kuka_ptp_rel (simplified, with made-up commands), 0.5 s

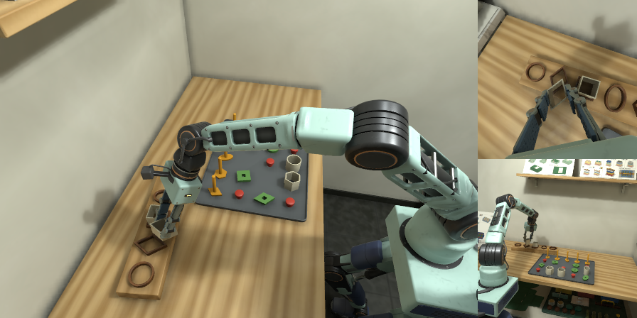R joints -18 46 -29 73 -132 -53 -66, 724 99 941, 33 29 -90, 65 -76 0, 38. Torso joints 302. Base. Camera 454 461 1606, 13 -69 -71, -98 -20 1

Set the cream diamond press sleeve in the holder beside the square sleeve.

PTP_REL {A1 -0.19, A2 1.25, A3 0.34, A4 -1.09, A5 0.12, A6 0.16, A7 0.16}
GRIP(28.8)
